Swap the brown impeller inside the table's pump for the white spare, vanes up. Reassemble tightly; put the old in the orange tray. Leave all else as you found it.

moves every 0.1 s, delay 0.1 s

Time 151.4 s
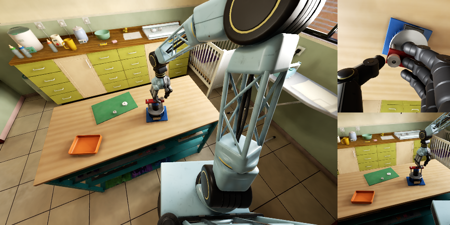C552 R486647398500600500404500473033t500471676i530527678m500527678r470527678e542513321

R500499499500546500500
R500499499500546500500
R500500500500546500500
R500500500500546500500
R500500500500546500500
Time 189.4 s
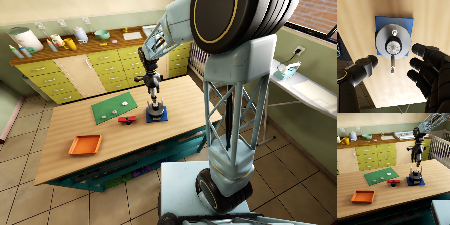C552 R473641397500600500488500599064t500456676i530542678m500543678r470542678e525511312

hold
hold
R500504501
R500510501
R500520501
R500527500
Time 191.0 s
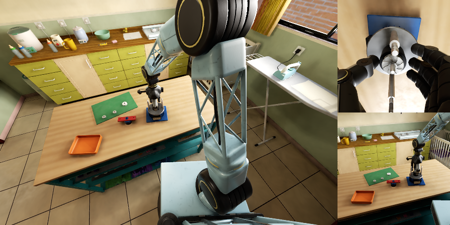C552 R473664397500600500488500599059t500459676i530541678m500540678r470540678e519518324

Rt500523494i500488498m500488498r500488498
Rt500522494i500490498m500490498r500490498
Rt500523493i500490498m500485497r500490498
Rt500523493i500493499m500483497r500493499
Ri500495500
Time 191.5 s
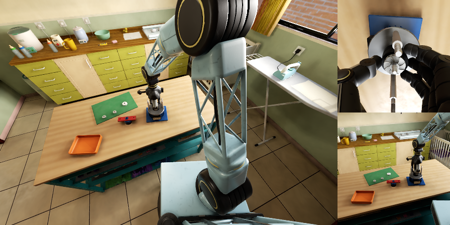C552 R473665397500600500488500599049t500466675i530526675m500538678r470525675e519518324

Rm500482496
hold
Rr500498500
R500499502
R500499500
R500497499
R500494499
R500489500
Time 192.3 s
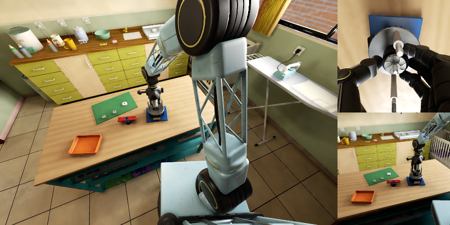C552 R473664396500600500488500599048t500467675i530524676m500539678r470524676e519517323

R500484501i500497499m500479495r500496498
R500481501
R500480501
R500476500
R500471500
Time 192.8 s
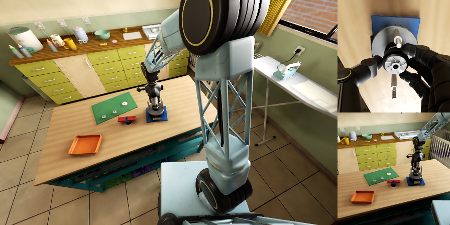C552 R473658396500600500488500599048t500468675i530524676m500539678r470524676e521515319

R501470500
R501471500
R500475500
R500482500
R500490500
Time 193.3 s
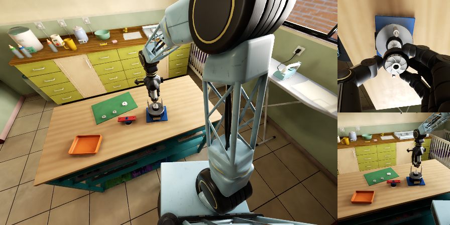C552 R473643396500600500488500599048t500468675i530524676m500539678r470524676e524511312

hold
R500498500
hold
hold
R497499495
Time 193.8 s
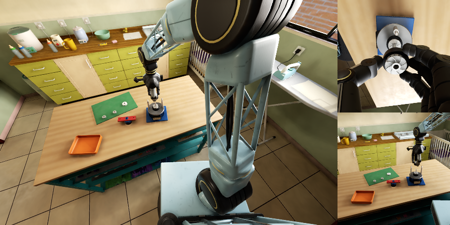C552 R473640396500600500488500599048t500468675i530524676m500539678r470524676e525511311

R494498489
R488496480
R483495472
R477497463
R474499458
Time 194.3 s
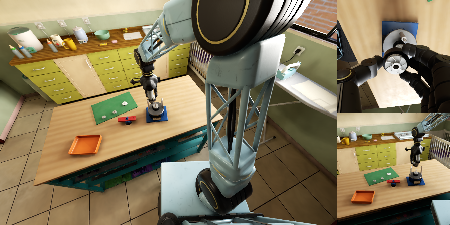C552 R468639388500600500488500599048t500468675i530524676m500539678r470524676e525509307

R472504455
R472509454t500519494r500496499
R473516455
R474522458
R476529462
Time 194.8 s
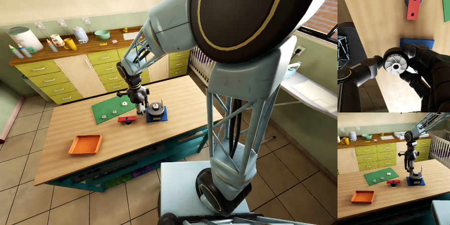C552 R454642366500600501488499599048t500468675i530524676m500539678r470524676e522507299

R479535466
R483543472
R487547478
R491551485
R495551491
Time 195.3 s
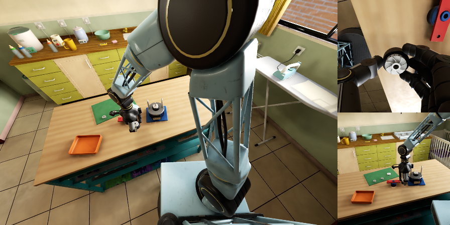C552 R444662349501600500488500599048t500468675i530524676m500539678r470524676e511511303

R497548495
R499542498
R500532499
R501522500500500501500
R501513501
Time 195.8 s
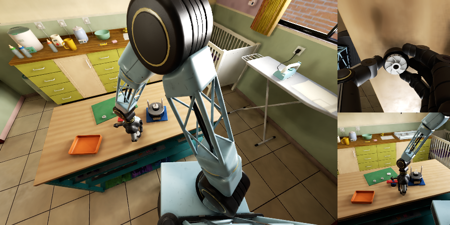C552 R443685347501600500488500599048t500468675i530524676m500539678r470524676e498520313

R501508501
hold
hold
hold
Rt500515496m500483497r500497499
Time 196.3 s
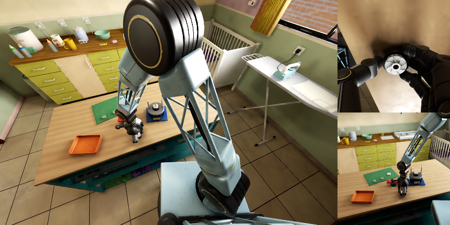C552 R443689347500600500488500599048t500468675i530524676m500539678r470524676e496522315

R500500500t500505499i500499500m500494499r500499500
R500499500t500499500i500501500m500500501r500501500
Rm500501500
Ri500501500r500501500
Rt500499500i500501500m500501500r500501500
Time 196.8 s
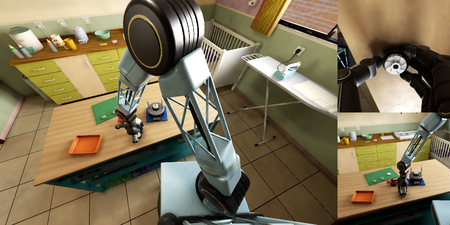C552 R443689347500600500488500599052t500466675i530525676m500541679r470525676e496522315

R500499500t500497500i500503500m500502500r500503500
Rt500492500i500511501m500506500r500511501
Rt500490500i500515501m500508499r500515501
R501499500i500513502m500505500r500513502
Rm500501499
